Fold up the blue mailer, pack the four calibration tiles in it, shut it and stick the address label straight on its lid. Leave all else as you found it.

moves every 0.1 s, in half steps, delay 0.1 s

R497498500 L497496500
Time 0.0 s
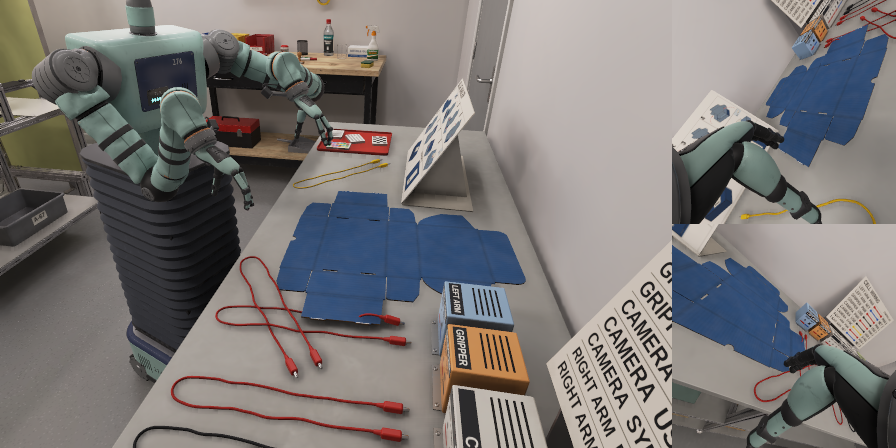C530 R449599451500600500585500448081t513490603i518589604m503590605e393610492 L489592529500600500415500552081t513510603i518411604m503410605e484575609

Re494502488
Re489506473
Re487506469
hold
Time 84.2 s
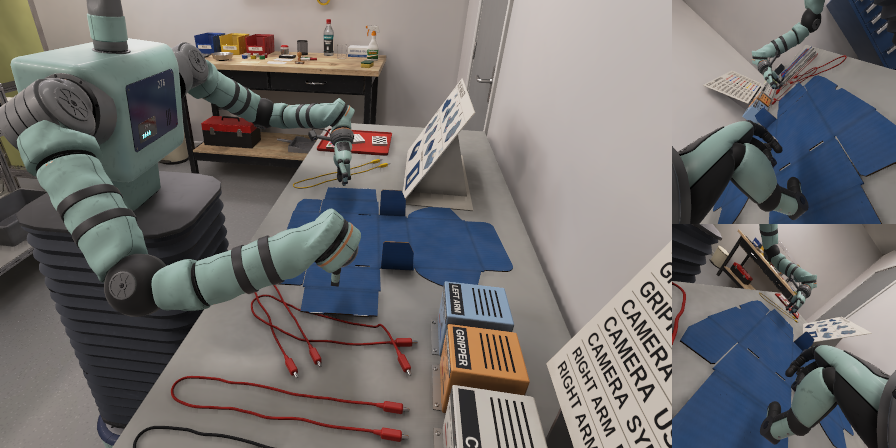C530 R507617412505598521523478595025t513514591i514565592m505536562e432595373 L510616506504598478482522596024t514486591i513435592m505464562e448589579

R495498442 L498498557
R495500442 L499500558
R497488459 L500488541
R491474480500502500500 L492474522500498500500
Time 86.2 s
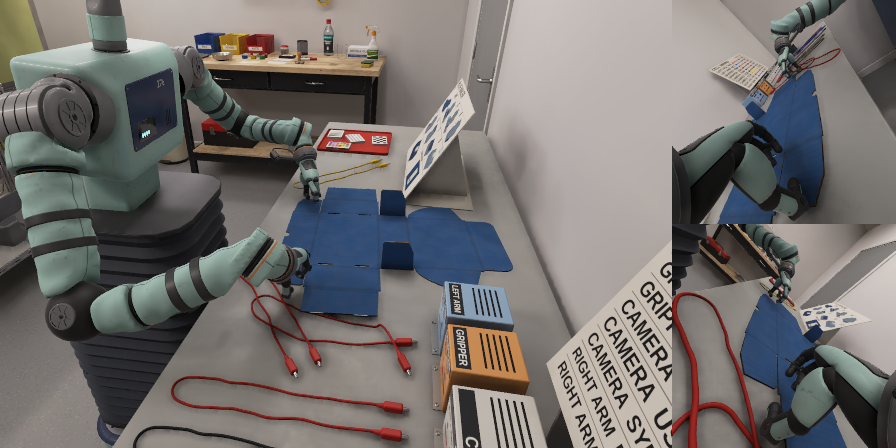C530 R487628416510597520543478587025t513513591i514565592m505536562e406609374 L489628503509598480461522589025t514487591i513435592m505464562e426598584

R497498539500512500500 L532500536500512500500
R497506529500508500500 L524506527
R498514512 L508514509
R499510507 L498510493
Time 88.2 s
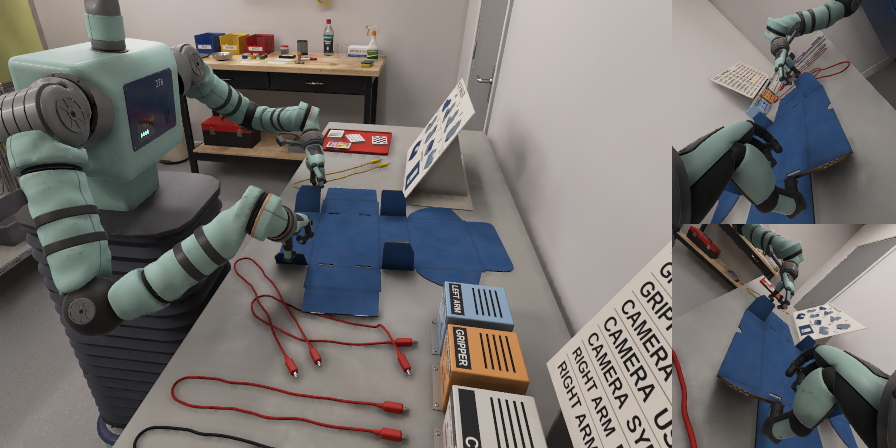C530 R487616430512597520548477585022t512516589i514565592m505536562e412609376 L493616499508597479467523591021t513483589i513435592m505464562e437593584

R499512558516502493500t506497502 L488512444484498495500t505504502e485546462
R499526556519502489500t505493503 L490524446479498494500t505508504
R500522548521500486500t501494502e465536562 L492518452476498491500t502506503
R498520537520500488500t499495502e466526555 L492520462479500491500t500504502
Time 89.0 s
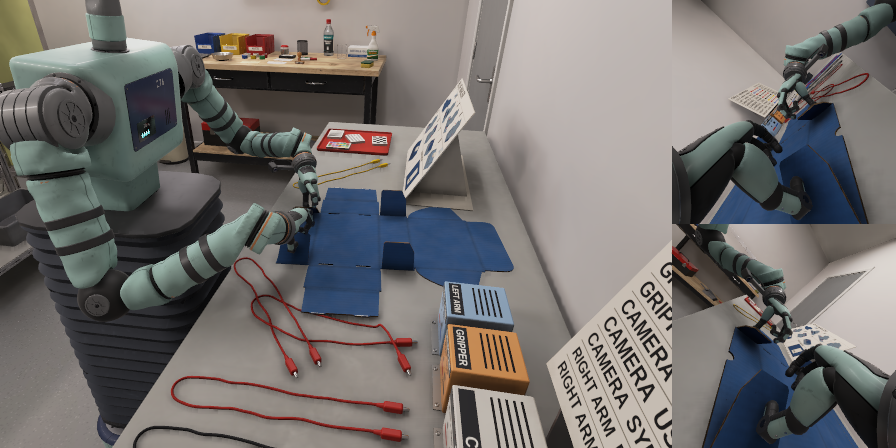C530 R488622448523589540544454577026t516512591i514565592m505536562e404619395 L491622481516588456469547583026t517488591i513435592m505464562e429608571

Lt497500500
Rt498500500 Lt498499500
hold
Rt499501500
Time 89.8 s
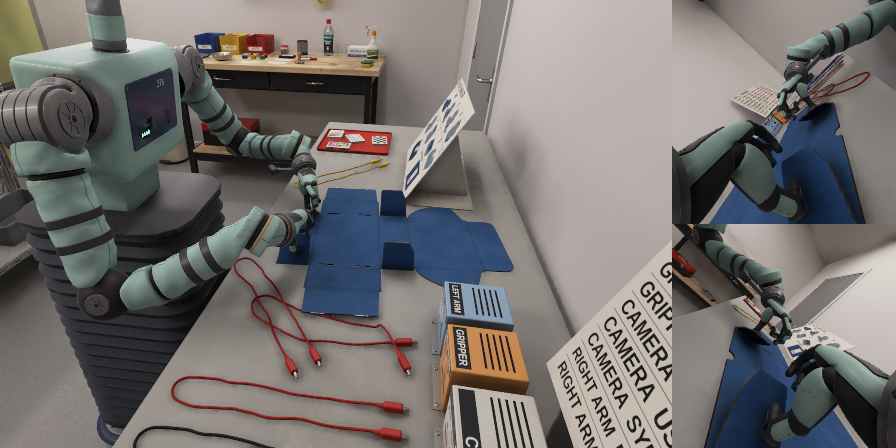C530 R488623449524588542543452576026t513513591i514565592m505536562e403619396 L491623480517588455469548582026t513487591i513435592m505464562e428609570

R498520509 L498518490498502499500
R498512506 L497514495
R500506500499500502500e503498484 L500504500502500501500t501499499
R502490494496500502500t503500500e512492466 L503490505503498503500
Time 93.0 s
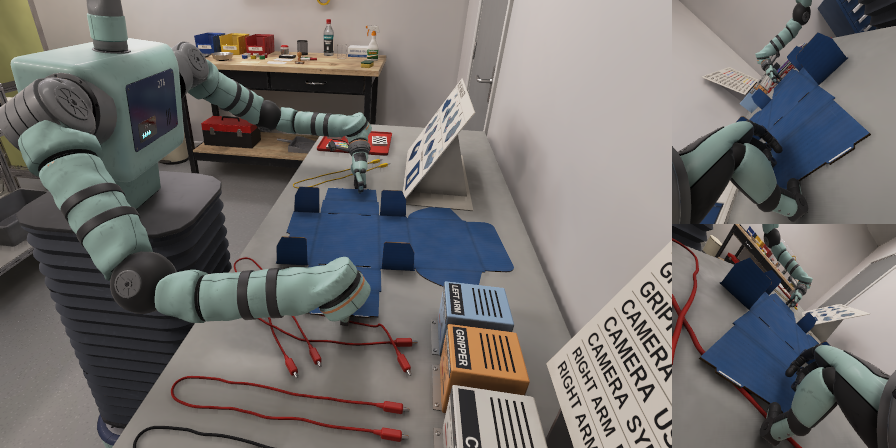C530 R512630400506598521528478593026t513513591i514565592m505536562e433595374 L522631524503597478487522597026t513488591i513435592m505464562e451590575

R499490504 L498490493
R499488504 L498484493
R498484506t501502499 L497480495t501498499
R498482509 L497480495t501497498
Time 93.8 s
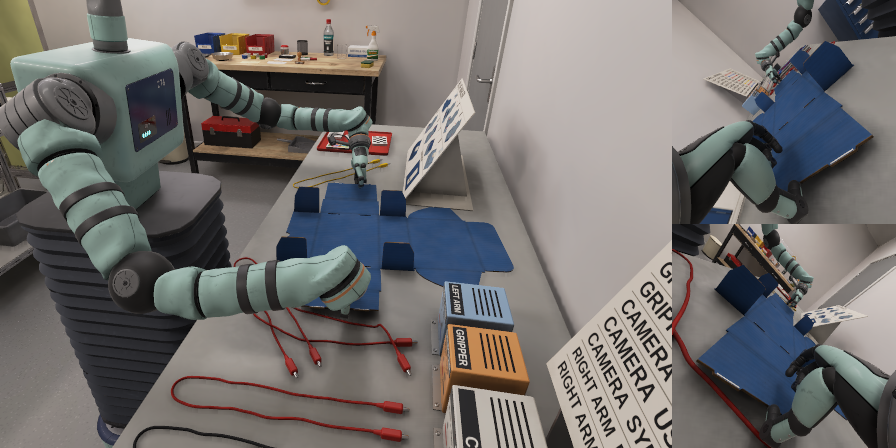C530 R512626401506598521528478594027t513511591i514565592m505536562e434594373 L522626523503598478487522597027t513489591i513435592m505464562e451588577

Rt501502499 Lt500499500
Lt500501501
Lt499502501
hold
Rt499500500
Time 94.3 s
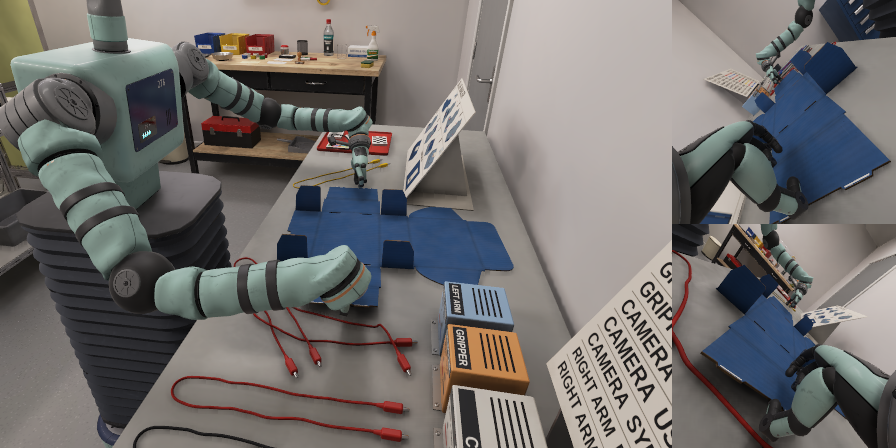C530 R512626401506598521528478593023t515515590i514565592m505536562e434594373 L522626523502597478487523597025t513486590i513435592m505464562e451588577

Rt499499500 L498504496
L500516487500502500500
R496494505 L501522486
R497490510t500499501 L500518490
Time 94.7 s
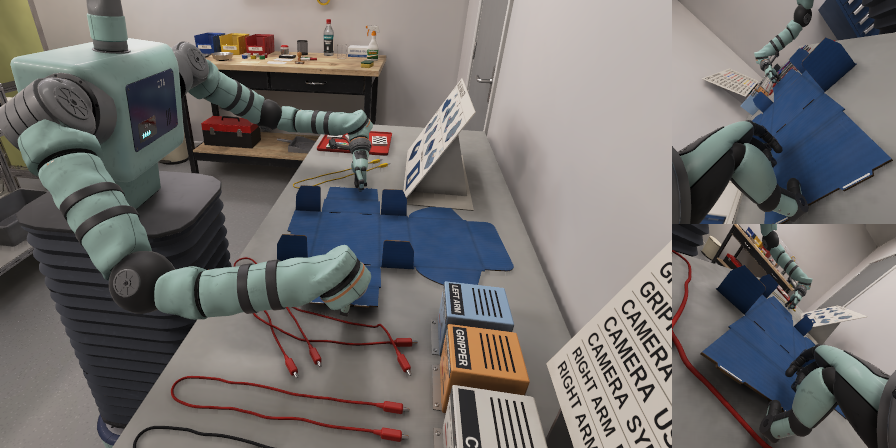C530 R512626402506598521528478593024t514514590i514565592m505536562e434594373 L522629521502597477488523597025t513487590i513435592m505464562e452589575

R496486512500502500500 L498510496
R496480512 L497504500501500498500
R499478514t499500500
R502474517
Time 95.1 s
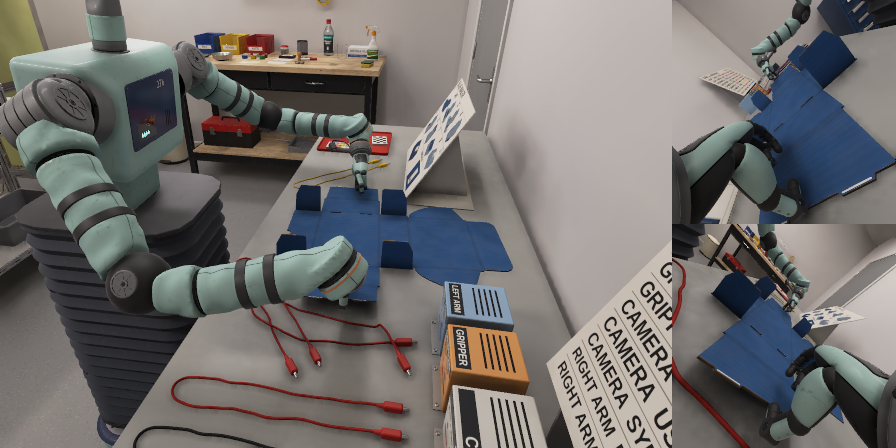C530 R512623403506598521529478593026t514512591i514565592m505536562e433594373 L522630520503598478488522597025t513487590i513435592m505464562e452590574

R502472522 L498504499
R502470530t500502499
R502476535
R503486538t501503499
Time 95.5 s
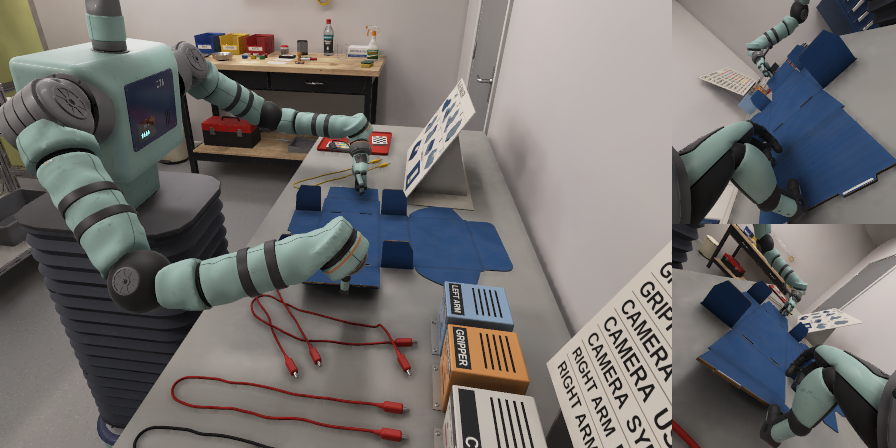C530 R512617409506598521529478593026t513512591i514565592m505536562e435593373 L522630520503598479488522597025t513487590i513435592m505464562e452590574

R503494541t502502499
R504504547t502502499 Lt502500501
R503504525t503501500
R498496480
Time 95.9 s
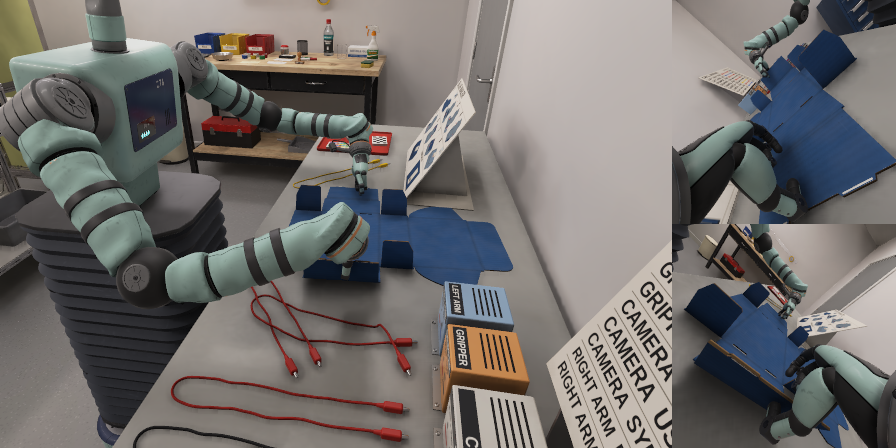C530 R513617416506598521529478593025t514514590i514565592m505536562e436594375 L523630520503598478488522597025t513487590i513435592m505464562e452590574

R493498451
R492502440e491494485
R493494448e496492489
R495478468t499500500 L497504500
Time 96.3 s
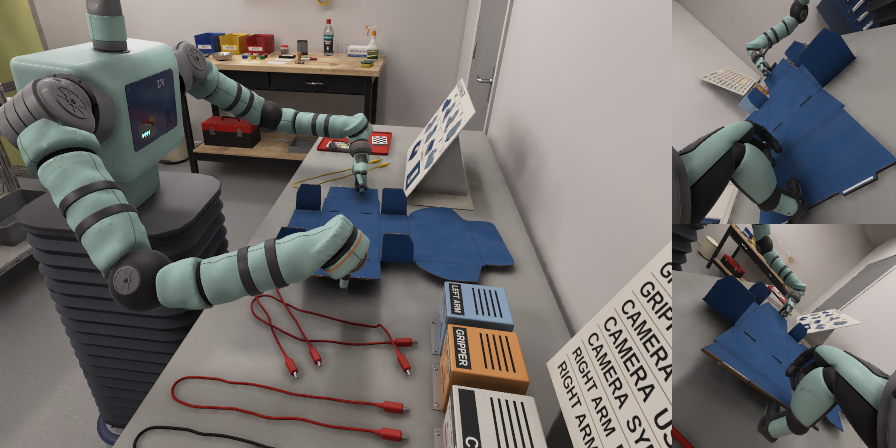C530 R512617406506597521529478593024t516514590i514565592m505536562e434593372 L523630520503598479488522597025t513486590i513435592m505464562e452590574

R501466508497500500500t498500500
R504462565493500502500 Lt501501501
R504472601487500503500t498499500 L497498503
R505490612483500505500 L498488509
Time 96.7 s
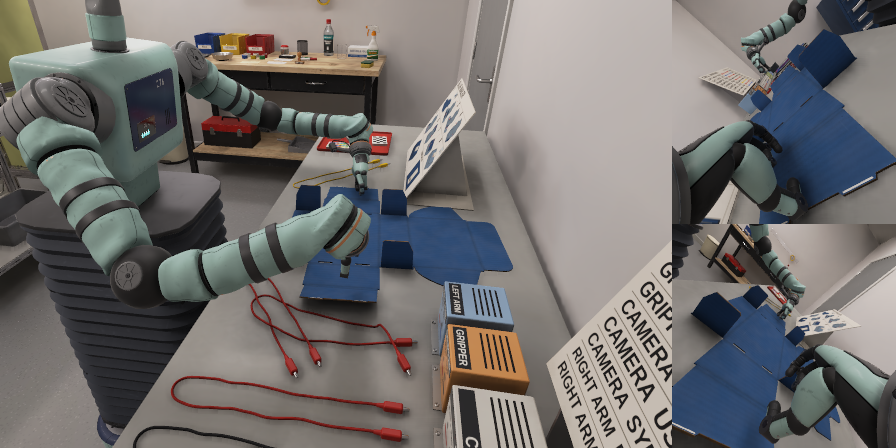C530 R512611412505598518529482594024t514514590i514565592m505536562e436590372 L523630520503598479488522597025t513486590i513435592m505464562e452590574

R504506613482500506500 L499482520
R502518612482500506500e539504563 L501484534t499500500
R501534604485500503500 L501492534
R501554591490500502500 L499498520
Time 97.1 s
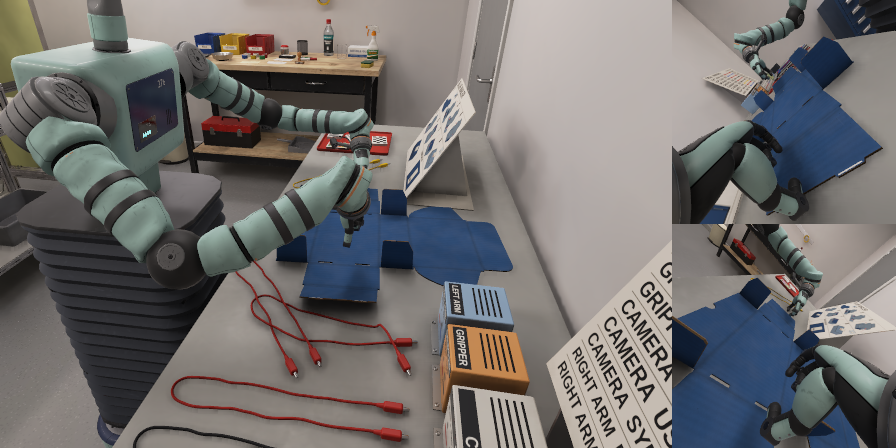C530 R514614437501600504529496595025t513513590i514565592m505536562e444590382 L523628525503597478488522597025t514487591i513435592m505464562e452588576

R500560567494500501500 L498500506
R500552538
R499534517
R497514503
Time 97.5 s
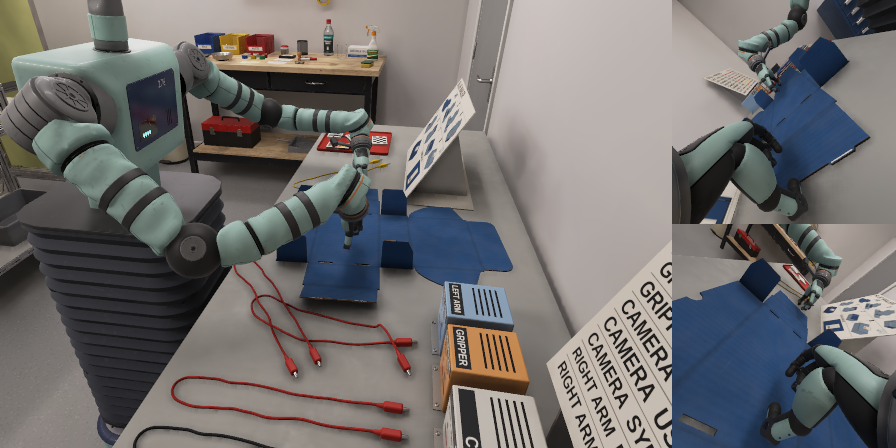C530 R514626449500600500529500596025t513513590i514565592m505536562e446594393 L523628527503597478488522597025t513487591i513435592m505464562e452588576

R496504499500500500500 L497496497
hold
R498498499
hold
hold
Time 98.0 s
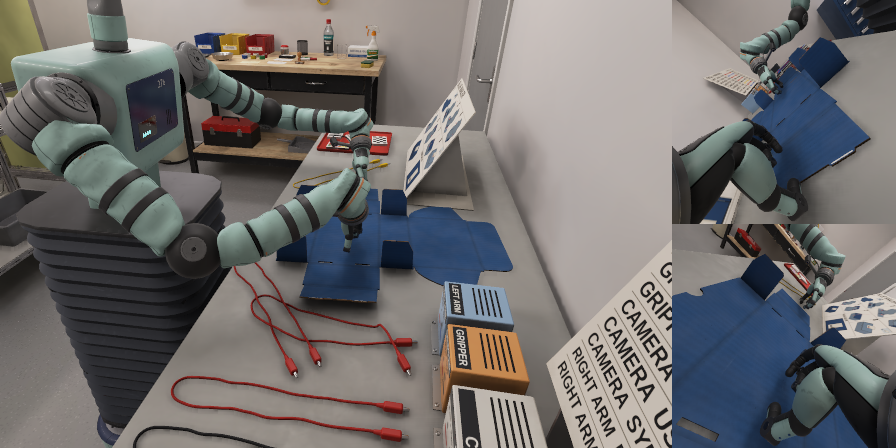C530 R514627450500600500529500596025t513513590i514565592m505536562e446595394 L523628527503597478488522597025t513487591i513435592m505464562e451588576

R497510500 L500504500
R496522502500502500500 L499510502500502500500
R496524502 L498510499
R497518500 L498506496
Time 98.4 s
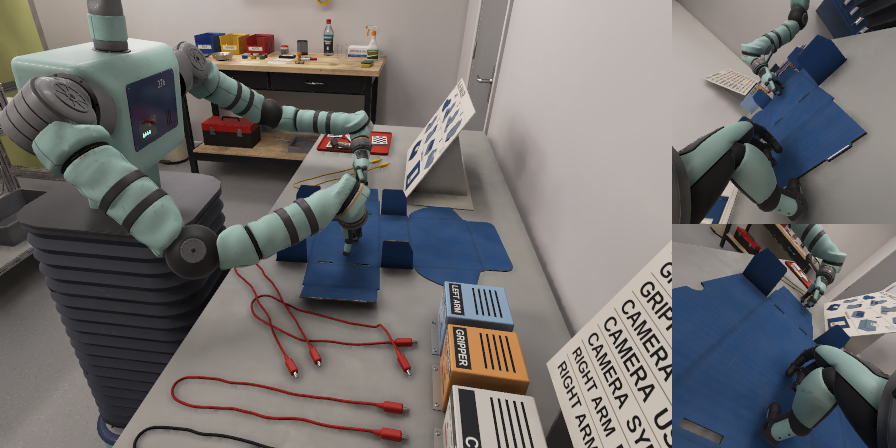C530 R514631450499600500530500595025t513513590i514565592m505536562e445596395 L523630528502597478489523597025t513487591i513435592m505464562e452588576

R497512497 L498502493
R497514497i499501501 L497500487
R497516497t501500500 L498500486t501500500
Rt501500501i499501502 L500500487
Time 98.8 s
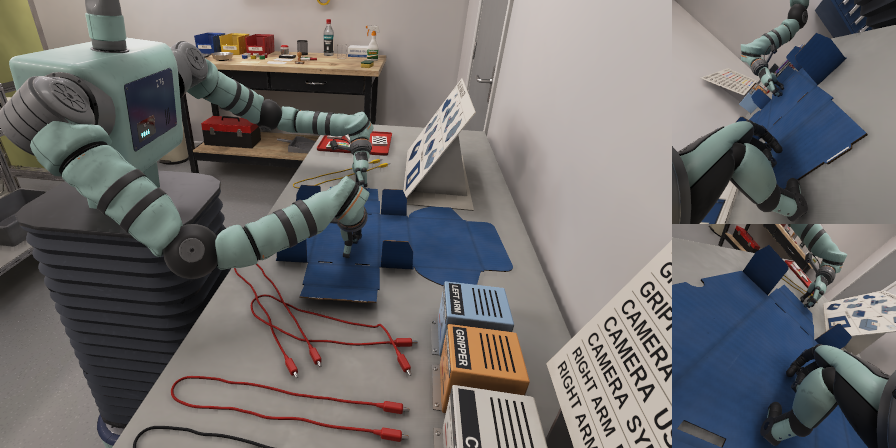C530 R514632450500600500530500595025t513513590i513565590m505536562e445596396 L523631526503598478489522597025t513487591i513435592m505464562e452589575

Rt502500501 L498500486
Ri500502502 L500500484
Ri499502502 L500496484
L498492483t502497499
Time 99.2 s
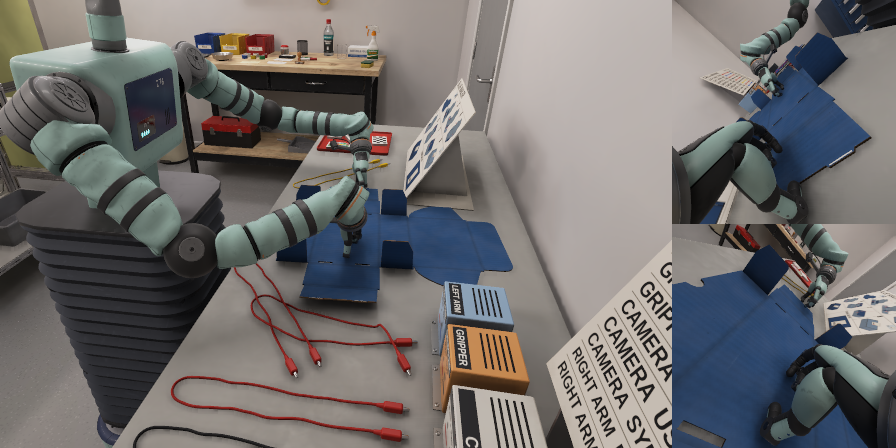C530 R514631450500600500530500595025t513513590i513565590m505536562e445596396 L523630525502598478489522597028t512489591i513435592m505464562e452589574

L498488483
Ri499503503 L498484483t503494498
Rt501500501 L498480483t503493497
L498478483
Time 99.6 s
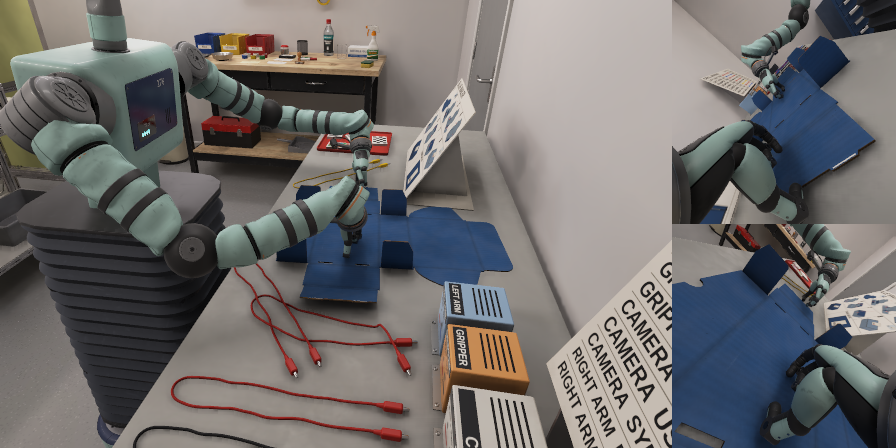C530 R514632450500600500530500595024t513514590i514564590m505536562e445596396 L523628524502598478489522597028t513490592i513435592m505464562e453588575

Rt501499501i499504503 L501484493t500498499
Ri499504503 L501490498t499501501
Ri499504503 Lt499502501
Rt501498501i499505503
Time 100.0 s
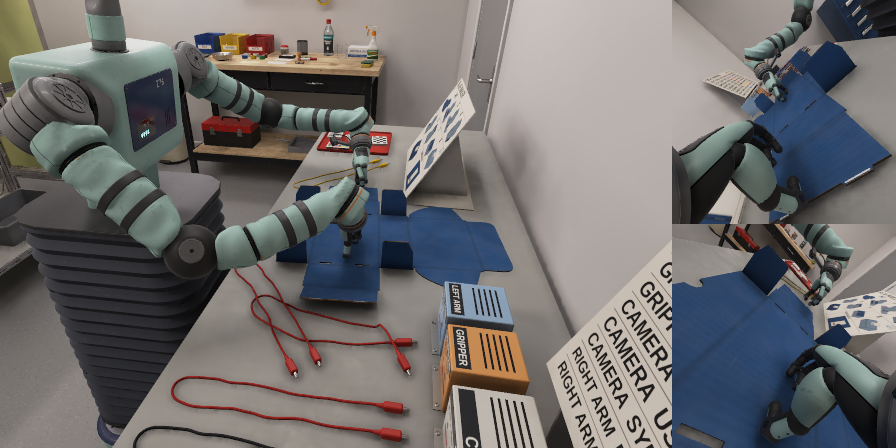C530 R514632450500600500530500595024t513514590i513564590m505536562e445596396 L523626522502597478489522597024t514486590i513435592m505464562e453588575

Rt501498502
hold
Rt501497502i499506504
hold
Ri499507504
L501498498
hold
Rt500497502i498508504
Ri498509504
hold
Rt500496502 L491500508
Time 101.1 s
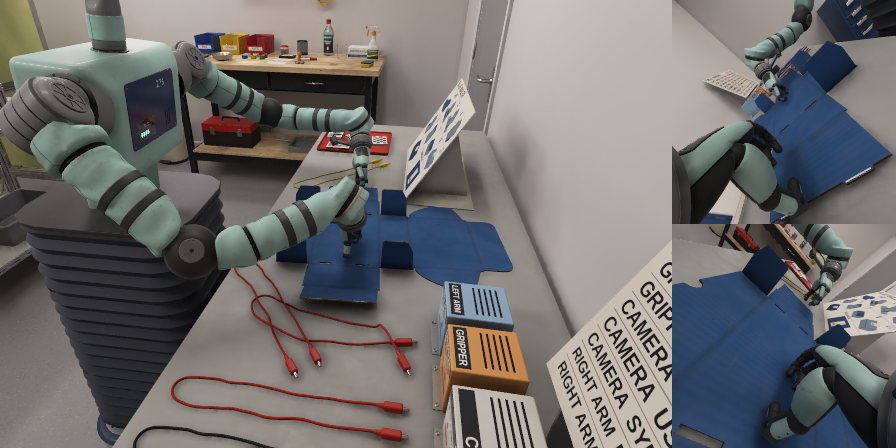C530 R514631450500600501530499595024t513514590i513564591m505536562e445596396 L523626522502597478489522597024t514486591i513435592m505464562e453588575

Ri498510504 L471506526
Ri498510503 L469514529
L483520515
Ri498510503 L497518503
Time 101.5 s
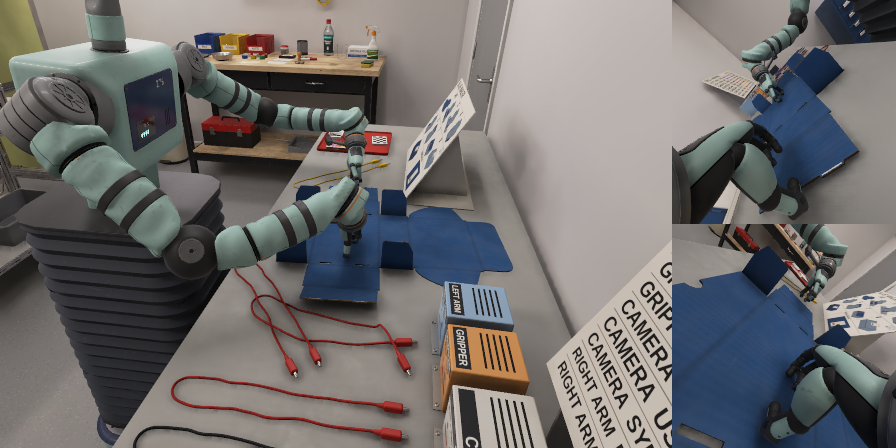C530 R514631450500600501530499595023t513514591i513564591m505536562e445596396 L518628527503597478489522597024t514486591i513435592m505464562e448589579

Ri498511503 L501512498
Rt500495501 L500506497
hold
Ri498511503
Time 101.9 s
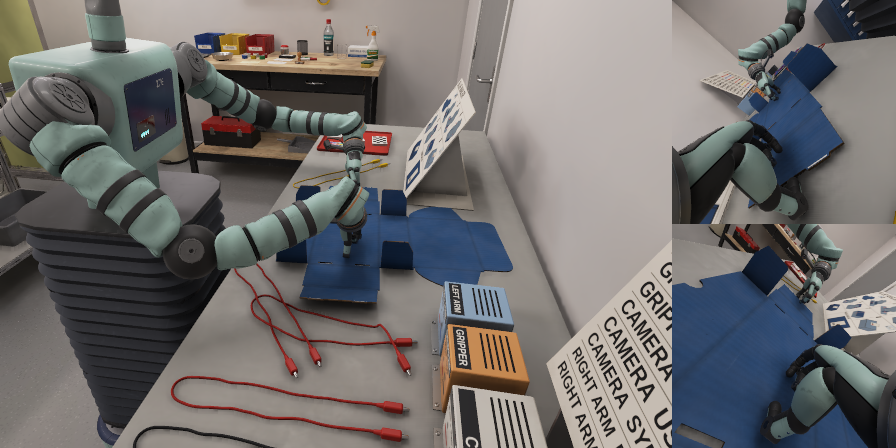C530 R514631450500600501530499595024t513514591i513565591m505536562e445596396 L518631527502597478489522597024t514486590i513435592m505464562e448590578

Rt501494501 Lt500501500
hold
L501498496
L499498492
L499498489
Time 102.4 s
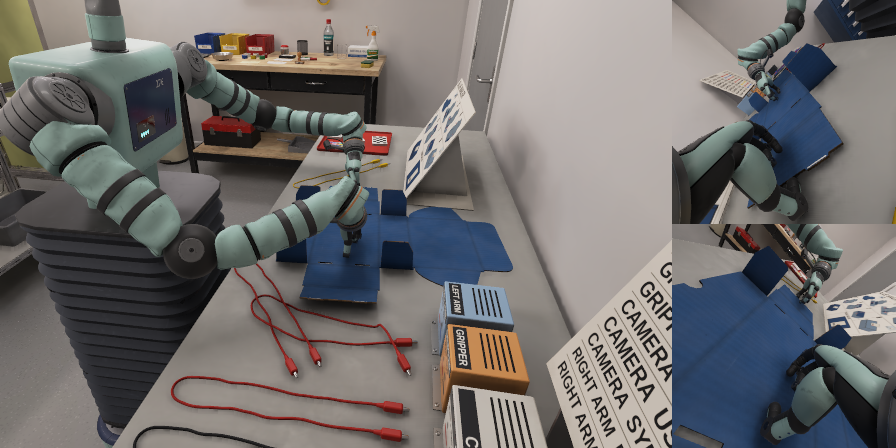C530 R514631451500600500530500595025t513514591i513566591m505536562e445596396 L518631527502597478489522597025t513487590i513435592m505464562e448590578

L500498490
L501500493
Rt502495500 L501500493
Ri499508503
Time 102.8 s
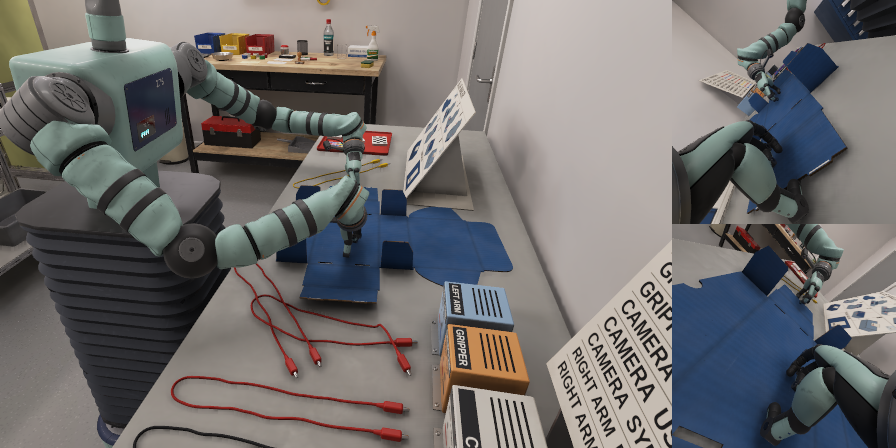C530 R514631451500600500530500595026t513513591i513566591m505536562e445596396 L518631526503597478489522597026t513488591i513435592m505464562e448590578

L499500494
Rt501500500i500500501 Lt500498500
Rt501504499i501495499m500500498 L499498494496500499500
Rt501508499i501491498m500500497 L499496494488500498500
Rt501509499 L499492494483500499500t500497500
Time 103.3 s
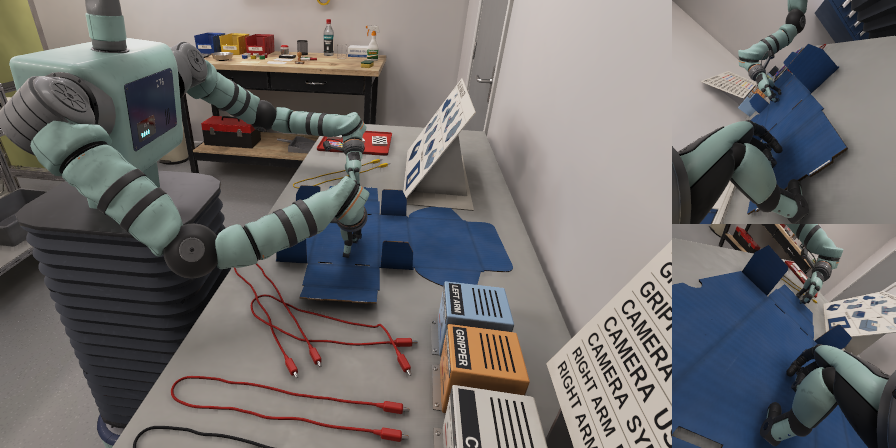C530 R514632451500600500530500595025t513513590i513565590m505536561e445596396 L518630525503597476489525596027t513488591i513435592m505464562e448590578

Rm500500497 L498490496478500498500
Rt501504500i500500501m500500497 L500488497478500498500t500496499
Rt500502500i499503501 L501488496481500498500
Rt500500501i499504502m500500497 L499486494
